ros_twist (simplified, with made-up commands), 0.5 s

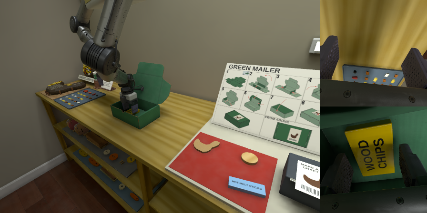R 11 66 36, 0 0 -100, 30 -95 0, 69. L -43 224 183, 0 0 -100, -95 -30 0, 94. Base. Camera -263 -781 478, 44 78 -45, 85 -52 -7

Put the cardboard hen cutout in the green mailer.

right_twist: {linear: {x: 0.017, y: -0.092, z: 0.151}, angular: {x: 0.00, y: 0.00, z: -0.03}}
right_gripper: {position: 0.072}
left_twist: {linear: {x: 0.000, y: 0.000, z: 0.000}, angular: {x: 0.00, y: 0.00, z: 0.00}}
left_gripper: {position: 0.094}
cmd_vel: {linear: {x: 0.000, y: 0.000}, angular: {z: 0.000}}
